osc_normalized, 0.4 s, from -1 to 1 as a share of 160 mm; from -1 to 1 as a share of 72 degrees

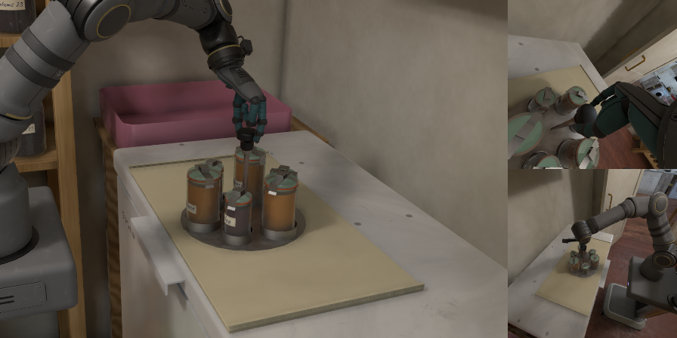R 500 58 181, 0 0 -100, 25 -97 0, 24, tips 13 15 105, 13 64 106, 6 37 53. Base. Camera 71 -927 562, 38 84 -39, 92 -39 5

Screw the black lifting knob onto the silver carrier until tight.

[0.001, 0.000, 0.004, 0.000, 0.000, 0.423, 0.17, 0.000, -0.041, 0.000, -0.001, 0.034, 0.000, 0.000, -0.001, 0.031, 0.000, 0.000, 0.000]
